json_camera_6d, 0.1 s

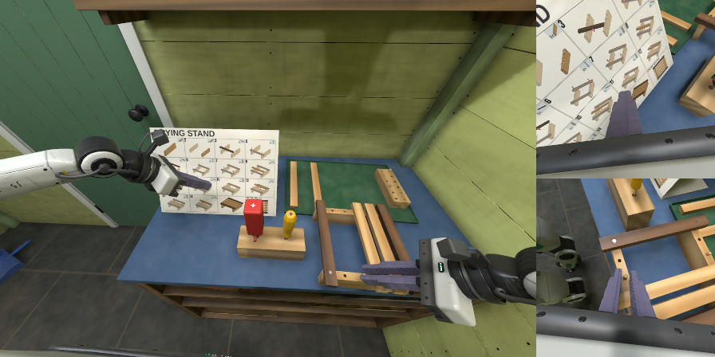R 240 229 426, -48 40 78, 50 -61 62, 15. L -192 21 553, 45 23 86, 70 51 -51, 0. Base. Head 5 45. Camera 1357, 0 -71 -71
{"right": {"position": [0.240, 0.229, 0.426], "rotation": [-0.723, -0.684, -0.097, 0.495, -0.611, 0.618], "gripper": 0.015}, "left": {"position": [-0.192, 0.021, 0.553], "rotation": [0.557, -0.828, -0.069, 0.695, 0.510, -0.507], "gripper": 0.000}, "base": [0.000, 0.000, 0.000], "head": [0.088, 0.784]}

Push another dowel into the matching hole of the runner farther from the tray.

{"right": {"position": [0.240, 0.227, 0.426], "rotation": [-0.763, -0.645, -0.027, 0.495, -0.611, 0.617], "gripper": 0.015}, "left": {"position": [-0.193, 0.021, 0.554], "rotation": [0.556, -0.828, -0.069, 0.695, 0.509, -0.507], "gripper": 0.000}, "base": [0.000, 0.000, 0.000], "head": [0.089, 0.784]}
